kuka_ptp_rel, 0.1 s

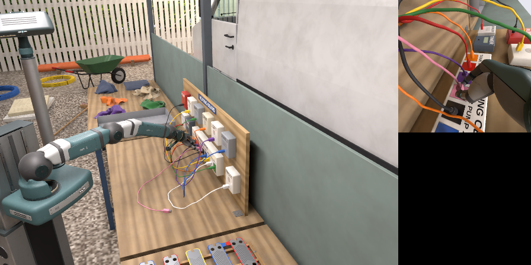R joints -73 81 34 10 -59, 334 810 127, 64 31 -71, -44 90 0, 5, tips 16 33 125, 16 59 126, 7 45 63. Torso joints 677. Base. Camera 1083 -703 964, -40 83 -40, 91 42 -4

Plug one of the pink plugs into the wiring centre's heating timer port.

GRIP(0.0)
SET_thumb({thumb_x 0.8, thumb_y 5.3, thumb_z -1.8})
SET_index({index_x 1.2, index_y -4.9, index_z -1.8})
SET_middle({middle_x 0.1, middle_y -0.1, middle_z 1.2})
